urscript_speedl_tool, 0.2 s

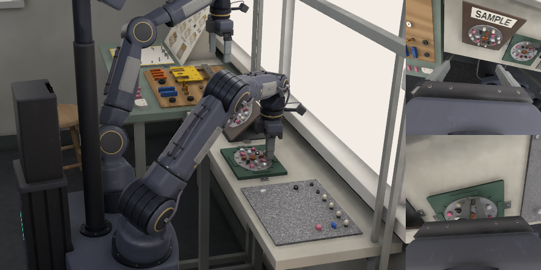R 207 827 1705, 0 100 0, 10 0 -99, 10. L 59 599 1989, 0 100 0, 37 0 -93, 110. Base. Camera 857, 0 41 91, 100 -1 0

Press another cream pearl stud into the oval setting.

speedl(in_tool([0.001, 0.000, 0.006, 0.00, 0.00, 0.00]), a=5) # right
rq_move(254) # right
speedl(in_tool([0.000, 0.000, 0.000, 0.00, 0.00, 0.00]), a=5) # left
rq_move(0) # left
set_base([0.000, 0.000, 0.00])
